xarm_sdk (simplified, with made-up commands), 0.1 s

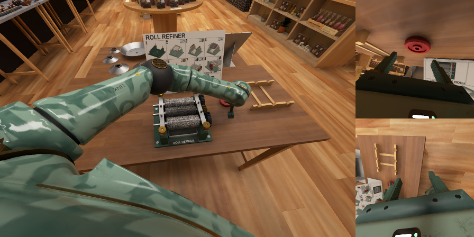R 524 -383 1147, 34 0 -94, -63 -75 -22, 71. L 672 -37 875, 71 1 -70, -2 100 -1, 90. Base. Camera 150 29 1319, 53 23 -82, 40 -92 0
right.set_servo_cartesian([523.8, -383.2, 1147.0, -166.6, -14.6, -43.4])
right.set_gripper_position(545)
left.set_servo_cartesian([672.3, -36.9, 875.3, -179.6, 45.2, -178.8])
left.set_gripper_position(696)
base.move(0.0, 0.0, 0.0)

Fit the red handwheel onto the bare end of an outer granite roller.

right.set_servo_cartesian([523.8, -383.2, 1146.8, -166.6, -14.6, -43.4])
left.set_servo_cartesian([678.1, -35.2, 848.9, -179.6, 45.3, -178.9])
base.move(-0.1, 0.0, 0.0)
